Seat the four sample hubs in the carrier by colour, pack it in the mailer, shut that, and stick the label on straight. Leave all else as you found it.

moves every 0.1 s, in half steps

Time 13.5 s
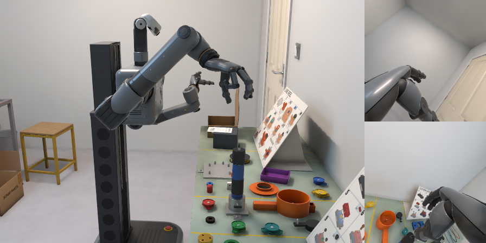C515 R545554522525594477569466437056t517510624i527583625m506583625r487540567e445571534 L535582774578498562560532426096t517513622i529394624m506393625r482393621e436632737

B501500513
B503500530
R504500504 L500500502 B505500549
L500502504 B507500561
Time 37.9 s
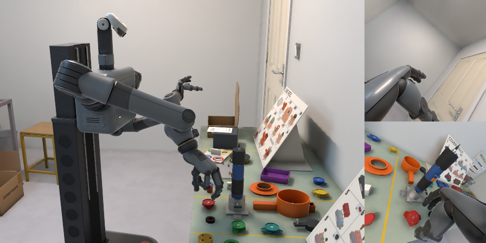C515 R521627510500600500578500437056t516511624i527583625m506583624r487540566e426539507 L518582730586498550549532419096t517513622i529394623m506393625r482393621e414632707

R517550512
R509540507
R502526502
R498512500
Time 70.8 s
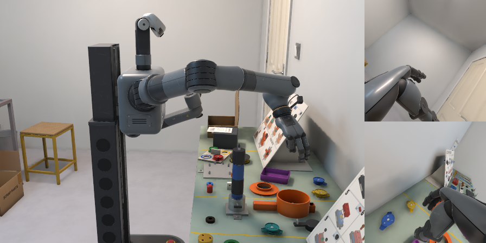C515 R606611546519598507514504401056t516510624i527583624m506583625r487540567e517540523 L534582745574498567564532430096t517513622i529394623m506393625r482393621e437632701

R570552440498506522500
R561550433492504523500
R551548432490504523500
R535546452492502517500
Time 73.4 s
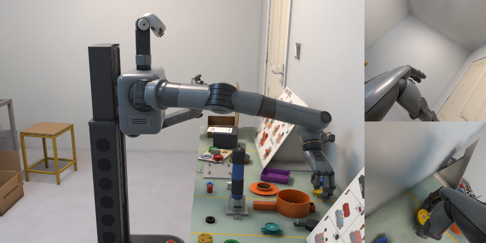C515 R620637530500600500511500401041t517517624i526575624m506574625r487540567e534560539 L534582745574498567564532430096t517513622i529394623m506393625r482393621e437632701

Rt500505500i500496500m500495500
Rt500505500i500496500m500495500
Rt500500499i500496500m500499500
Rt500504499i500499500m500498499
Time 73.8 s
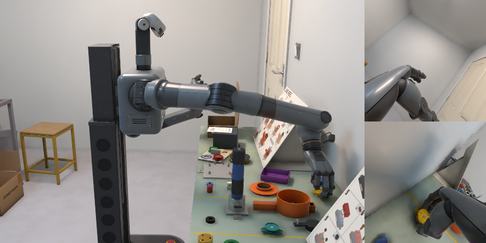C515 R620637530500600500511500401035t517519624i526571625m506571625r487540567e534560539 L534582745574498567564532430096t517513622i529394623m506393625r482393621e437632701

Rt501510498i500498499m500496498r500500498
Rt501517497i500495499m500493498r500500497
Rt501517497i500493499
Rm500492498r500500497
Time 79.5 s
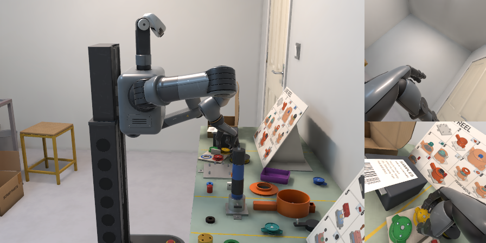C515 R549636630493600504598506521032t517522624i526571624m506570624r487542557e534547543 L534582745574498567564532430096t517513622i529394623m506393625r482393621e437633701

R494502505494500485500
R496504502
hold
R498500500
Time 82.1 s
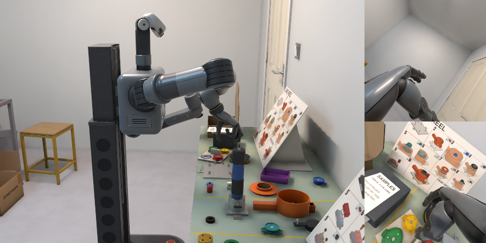C515 R551623626492599508599509488055t516511624i527582625m506583625r487540567e532541542 L534582745574498567564532430096t517513622i529394623m506393625r482393621e437633701

R518480476510558517500
R519480474510558517500
R517480474510558517500
R517482472510558519500
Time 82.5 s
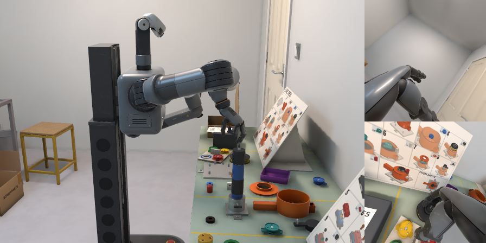C515 R554619622486597520586522453056t516510624i527583625m506583625r487540567e531542539 L534582745574498567564532430096t517513622i529394623m506393625r482393621e437633701

R517484472512558517500
R517486470510558517500
R518486466508558517500
R522484461506560515500e490500485
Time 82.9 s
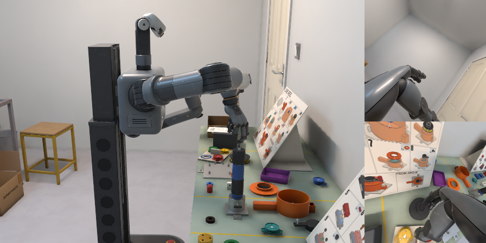C515 R558615615486593535550537422056t516510624i527583625m506583625r487540567e529544535 L534582745574498567564532430096t517513622i529394623m506393625r482393621e437633701

R526486457503560512500e488496485
R525488453501560512500
R523490451503560512500
R525490451503558512500
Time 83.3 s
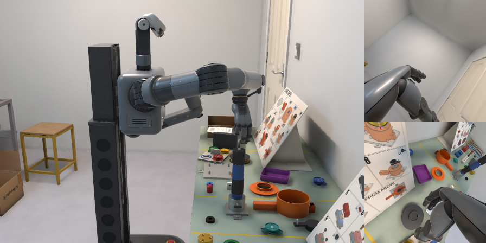C515 R564612606495591542507542410056t516510624i527583625m506583625r487540567e526544531 L534582745574498567564532430096t517513622i529394623m506393625r482393621e438633701

R525492451503560514500
R525492453501560514500
R525492453501560512500
R523492453503558512500
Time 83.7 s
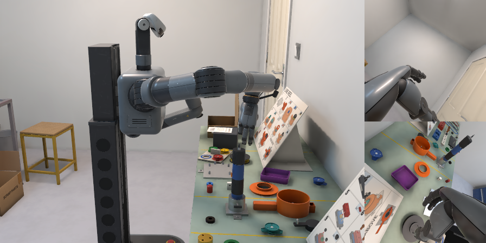C515 R570610596506590544463543417056t516510624i527583625m506583625r487540567e524545528 L534582745574498567564532430096t517513622i529394623m506393625r482393621e438633701

R523492453503560514500
R525492453503560514500e491500489
R525492453501560512500
R525490453501560512500
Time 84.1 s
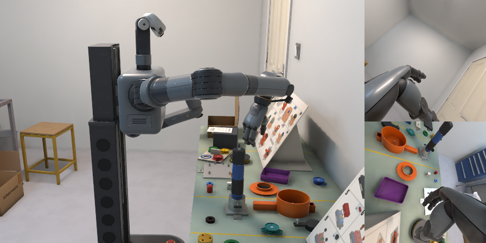C515 R576608585516590541427539443056t516510624i527583625m506583625r487540567e521546525 L534582745574498567564532430096t517513622i529394623m506393625r482393621e437632701

R525492453503560512500
R525492455503558512500
R525492455503560512500
R526492457503560512500
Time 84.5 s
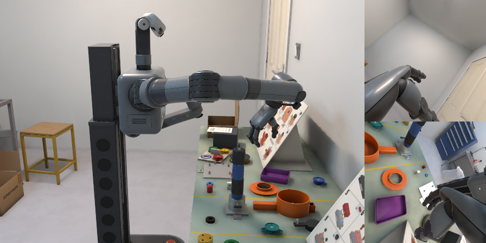C515 R581607575525591534407532482056t516510624i527583625m506583625r487540567e519548522 L534582745574498567564532430096t517513622i529394623m506393625r482393621e437632701

R528492459503560512500
R528496461501558512500
R530500465501560514500
R533502468503560512500
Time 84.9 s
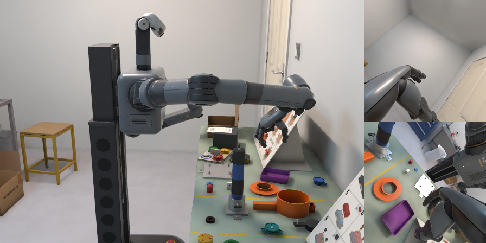C515 R588606566529593523406523525056t516510624i527583625m506583625r487540567e519550521 L534582745574498567564532430096t517513622i529394623m506393625r482393621e437632701

R535504472503560512500
R535506474503560512500e506506503
R536508480503560512500
R536508482503560512500
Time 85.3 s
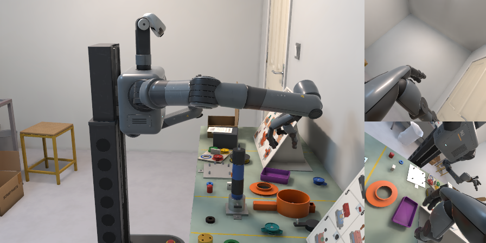C515 R595607561528595513425513565056t516510624i527583625m506583625r487540567e520552521 L534582745574498567564532430096t517513622i529394623m506393625r482393621e437632701

R537512484505560512500
R539514488505560512500
R541516490503560512500
R543518491503560512500
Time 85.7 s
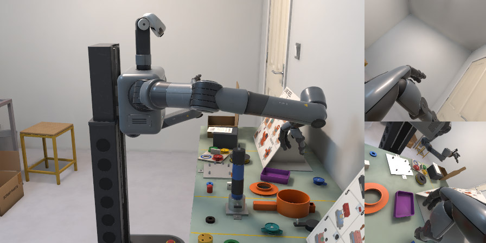C515 R604610557522597504460505591056t516510624i527583625m506583625r487540567e521556522 L534582745574498567564532430096t517513622i529394623m506393625r482393621e437632701

R544520495505560510500
R544522497505560510500
R544522497503560512500
R544522497503560512500
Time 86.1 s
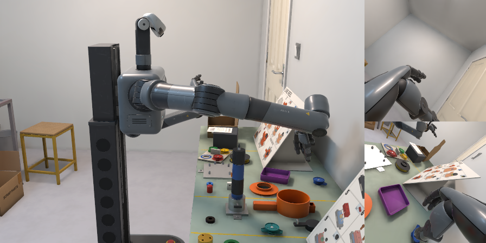C515 R613615556514599499503500600056t516510624i527583625m506583625r487540567e523559524 L534582745574498567564532430096t517513622i529394623m506393625r482393621e437632701

R546522499505560512500
R544522497505560510500
R544524497503558510500
R542524496503558512500
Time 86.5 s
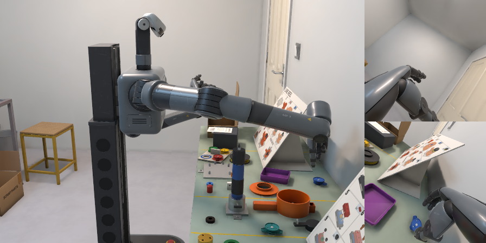C515 R621619556506600499542499591056t516510624i527583625m506583625r487540567e526561526 L534582745574498567564532430096t517513622i529394623m506393625r482393621e437632701

R534528498503546510500
R520536498500526504500
R508534499
R502520500500502498500
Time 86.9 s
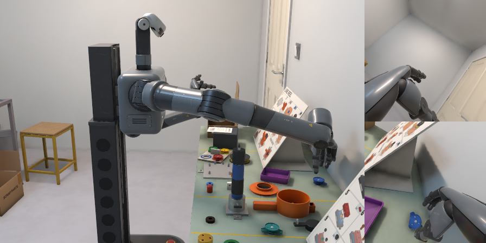C515 R627626555500600500565500576056t516510624i527583625m506583625r487540567e528564529 L534582745574498567564532430096t517513622i529394623m506393625r482393621e437632701

hold
hold
hold
R498514500
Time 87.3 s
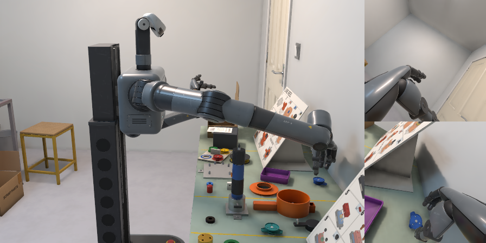C515 R627627555500600500565500576056t516510624i527583625m506583625r487540567e528565529 L534582745574498567564532430096t517513622i529394623m506393625r482393621e437632701

R498530500
R498540502
R498538502
R498528500
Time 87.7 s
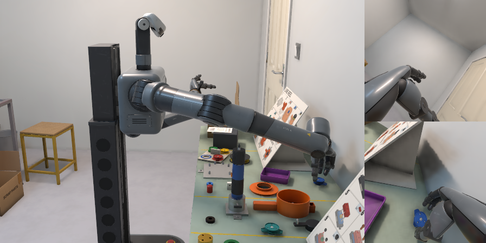C515 R627634555500600500565500576056t516510624i527583625m506583625r487540567e528568529 L534582745574498567564532430096t517513622i529394623m506393625r482393621e437632701

R500518500
R500508500
hold
hold
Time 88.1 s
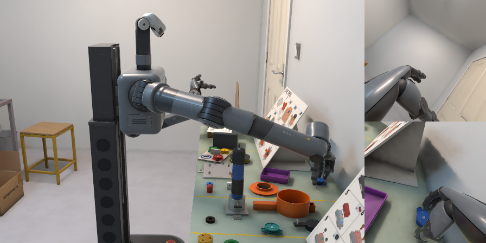C515 R627637555500600500565500576056t516510624i527583625m506583625r487540567e528570530 L534582745574498567564532430096t517513622i529394623m506393625r482393621e437632701

Rt501503500i500497500m500497500
Rt501505500i500495500m500495500
Rm500495500
Rt500504500i500495500m500495500
Rt500504500i500495500m500495500
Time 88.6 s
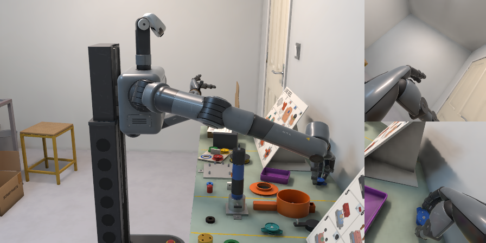C515 R627637555500600500565500576047t517515624i526578625m506578625r487540567e528570530 L534582745574498567564532430096t517513622i529394623m506393625r482393621e437632701

Rt500504500i500495500m500495500
Rt500504500i500495500m500495500
Rt500504500i500495500m500495500
Rt500504500i500495500m500495500
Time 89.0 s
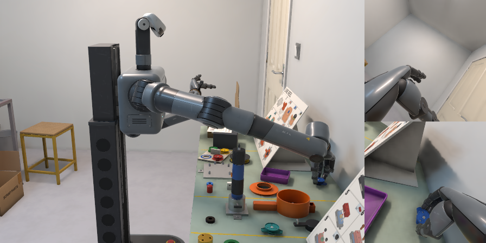C515 R627637555500600500565500576036t517519624i526571625m506572625r487540567e528570530 L534582745574498567564532430096t517513622i529394623m506393625r482393621e437632701

Rt499500500i500495500m500499500
Rt500501500i500499500m500499500
Rt500508498i500498499m500496498r500500499
Rt501514498i500496499m500493498r500500497
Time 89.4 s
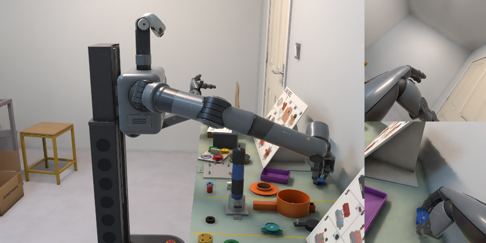C515 R627637555500600500565500576034t517519624i526569625m506570625r487540567e528570530 L534582745574498567564532430096t517513622i529394623m506393625r482393621e437632701

Rm500494498
Rt501512498i500494499m500493498r500500497
Rr500500497
Rr500500497
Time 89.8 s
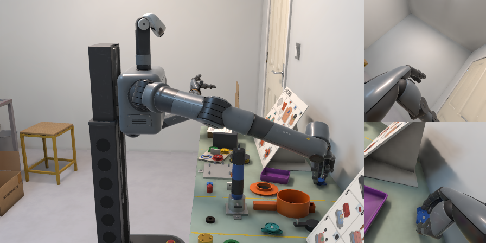C515 R627637555500600500565500576032t517521624i526569625m506570625r487540563e528570530 L534582745574498567564532430096t517513622i529394623m506393625r482393621e437632701

Rt501512498r500500497
Rt501513498r500500497
R500496500t501513497
R500478500t501514497i499493498r500501498
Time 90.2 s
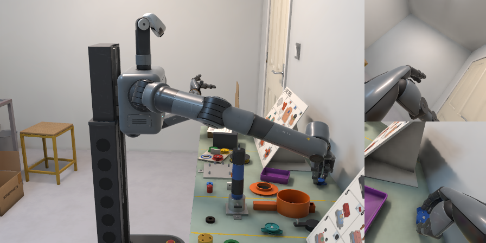C515 R627637555500600500565500576032t517521624i526569625m506570625r487540559e528570530 L534582745574498567564532430096t517513622i529394623m506393625r482393621e437632701

R498456500m500492497e497464492
R486442501496492500500r500501499e490454485
R470442501494482499500t502514497r500501499
R450450503489464495500t502515497r500501499
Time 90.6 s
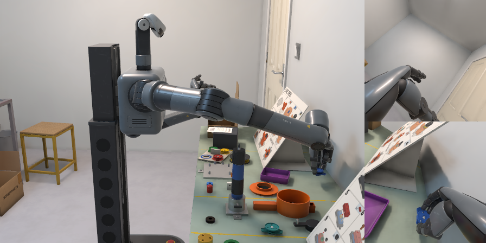C515 R624626556501600498560501580032t517521624i526569624m506570625r487541557e526562527 L534583745574498567564532430096t517513622i529394623m506393625r482393621e438633701

R432458503485450494500t502517496i499492498m500491497r500501499
R420464505481444494500r500501499
R416466505481442494500
R416470507481440494500
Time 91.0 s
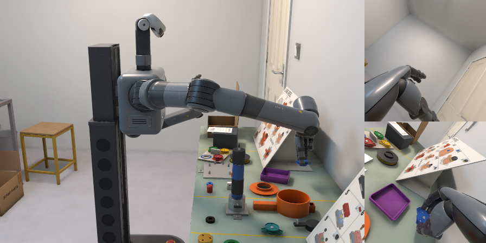C515 R610619556508599488531509595032t517521623i526569624m506570625r486543556e517553519 L534582745574498567564532430096t517513622i529394623m506393625r482393621e438633701

R418472509481440494500
R419472515481442494500
R420474523481442496500
R417476533486444498500
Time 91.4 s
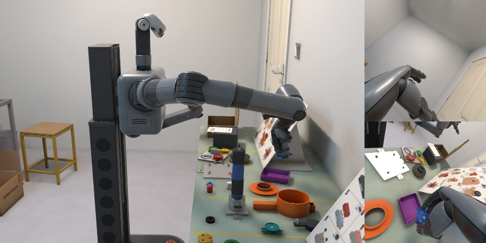C515 R591612559523595480485524596032t517521623i526569624m506570625r486543556e509547514 L534582745574498567564532430096t517513622i529394623m506393625r482393621e438633701

R414480543488446499500
R413482556492450499500e477480492
R414486565494452501500e488480499
R417492573492454503500
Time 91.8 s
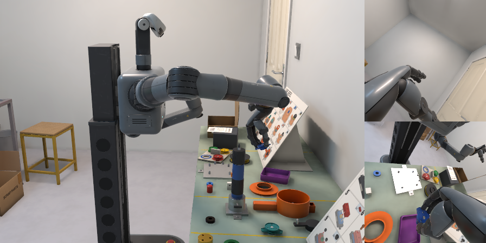C515 R573608570531593483451531582032t517521623i526569624m506570625r486543556e503543512 L534582745574498567564532430096t517513622i529394623m506393625r482393621e437632701

R422498577492454503500
R422506579494454505500
R422510577495454507500
R425518574491458513500
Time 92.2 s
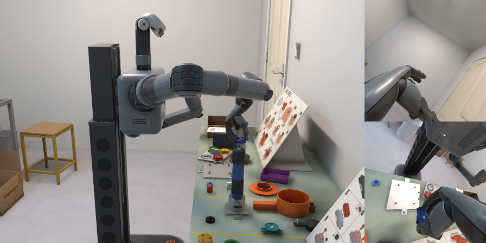C515 R556609587534593489426534559032t517521623i526569624m506570625r486543556e507541515 L534582745574498567564532430096t517513622i529394623m506393625r482393621e437632701

R428524576490458519500
R430530578490458521500e570504555
R432534576490460519500e571506565
R431536574490460519500e572514575
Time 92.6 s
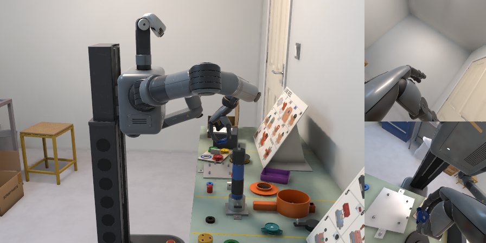C515 R540615603524597490408526531032t517521623i526569624m506570625r486543556e522542527 L534582745574498567564532430096t517513622i529394623m506393625r482393621e437632701

R431538570492462519500e567520581
R440546563494466517500
R453550549494474515500
R475552527497486508500
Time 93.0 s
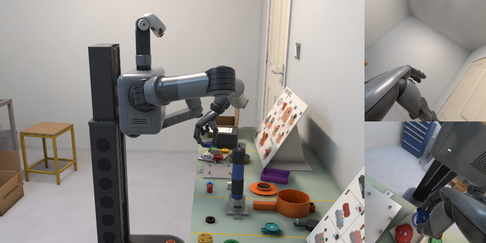C515 R527625616514598489401515505032t517521623i526569624m506570625r486543556e535548543 L534583745574498567564532430096t517513622i529394623m506393625r482393621e438633701

R491548509500494502500
R498530500
hold
Rt503516497
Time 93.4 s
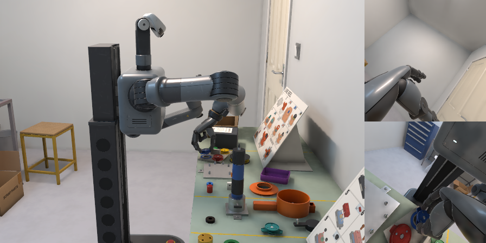C515 R526632618514598489401514503032t517521623i526569624m506570625r486543556e537552546 L534582745574498567564532430096t517513622i529394623m506393625r482393621e438633701

hold
R502500498
R502504496500504500500
R504506496500508502500
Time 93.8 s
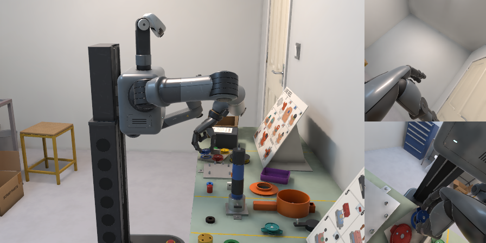C515 R526632617514598489401514504032t518521624i526569624m506570625r486543556e537552546 L534582745574498567564532430096t517513622i529394623m506393625r482393621e438633701

R504508496500510502500
R504508496500510500500
R500508498500506500500
R498508500
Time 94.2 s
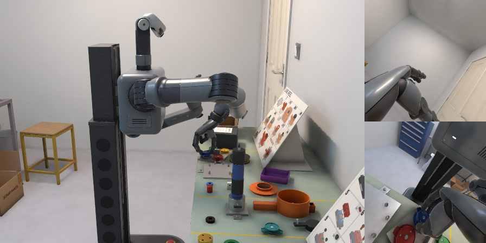C515 R527634617512599488401513510032t518521624i526569624m506570625r486543556e536553544 L534582745574498567564532430096t517513622i529394623m506393625r482393621e438633701

R496506502
R496506504
R496506504
R496506502502500502500
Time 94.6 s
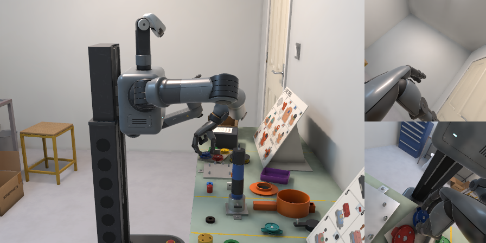C515 R526635617512599488401513510032t518521624i526569624m506570625r486543556e537554545 L534582745574498567564532430096t517513622i529394623m506393625r482393621e438633701

R500504498509500509500
R506504495516500514500
R507504493516500516500
R505504493514502515500t501516497m500492498
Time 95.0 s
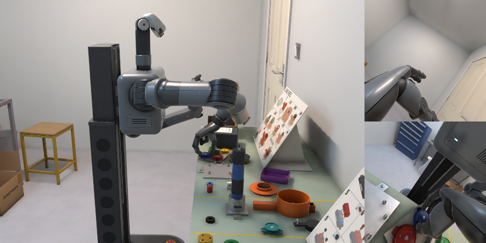C515 R527636617503600497401503511032t518521624i526569624m506570625r486543556e535558541 L534582745574498567564532430096t517513622i529394623m506393625r482393621e437633701

R502504496
R502502498
R502502500500498500500
R502500500
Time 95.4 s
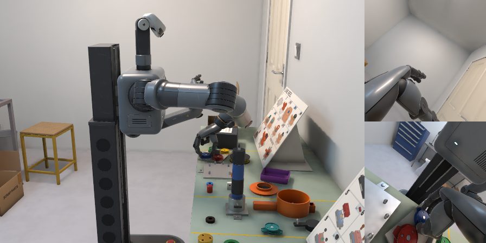C515 R527636616500600500401500511032t517521624i526569624m506570625r486543556e534559539 L534582745574498567564532430096t517513622i529394623m506393625r482393621e437633701

R502500500500500500500
hold
hold
hold
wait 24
